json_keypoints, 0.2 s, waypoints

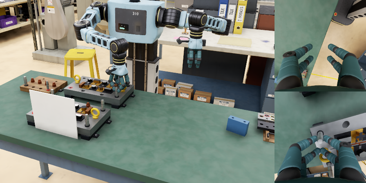R 473 92 92, 2 0 -100, -26 -97 0, 11, tips 18 -14 130, 19 14 131, -19 6 128, -19 -7 128. L 307 423 218, 0 1 -100, -95 -30 0, 38, tips 19 27 131, 19 -27 131, -19 -27 131, -19 28 131. Base. Camera 1655 651 717, -84 -33 -44, -37 93 1
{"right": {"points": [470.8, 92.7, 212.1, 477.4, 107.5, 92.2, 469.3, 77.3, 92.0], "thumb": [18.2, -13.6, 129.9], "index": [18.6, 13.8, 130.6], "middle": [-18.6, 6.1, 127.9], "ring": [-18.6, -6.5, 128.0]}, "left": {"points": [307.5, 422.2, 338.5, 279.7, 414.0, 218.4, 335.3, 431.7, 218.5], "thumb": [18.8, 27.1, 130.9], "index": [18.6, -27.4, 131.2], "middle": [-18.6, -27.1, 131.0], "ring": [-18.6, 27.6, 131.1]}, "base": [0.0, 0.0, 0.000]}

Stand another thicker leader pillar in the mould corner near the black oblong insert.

{"right": {"points": [471.9, 92.8, 215.4, 479.0, 110.4, 95.4, 469.4, 74.6, 95.3], "thumb": [18.2, -17.6, 129.9], "index": [18.6, 17.8, 130.6], "middle": [-18.6, 10.1, 127.9], "ring": [-18.6, -10.5, 128.0]}, "left": {"points": [307.7, 421.9, 338.5, 279.8, 413.7, 218.5, 335.7, 431.5, 218.6], "index": [18.6, -27.6, 130.6], "middle": [-18.6, -26.6, 131.2], "ring": [-18.6, 27.4, 131.2]}, "base": [0.1, 0.0, 0.000]}
